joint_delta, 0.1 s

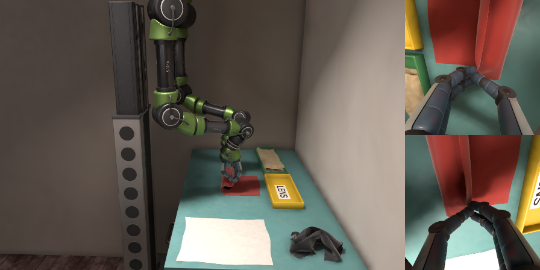R joints -26 -8 88 14 -109 27, 335 -82 869, 16 0 -99, 99 -1 16, 0, tips 0 -8 145, 12 3 147, -12 3 146. L joints -23 -8 89 12 -110 23, 341 100 871, 16 0 -99, -99 1 -16, 0, tips 0 7 145, 12 -2 147, -12 -2 146. Torso joints 828. Base. Camera 266 -1498 1491, -5 96 -28, 100 5 -1

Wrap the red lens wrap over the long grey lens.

R503504497499499497501t500505495i500500497m500501497 L503504497498498497500t500496496i500500497m500499497 B500500500
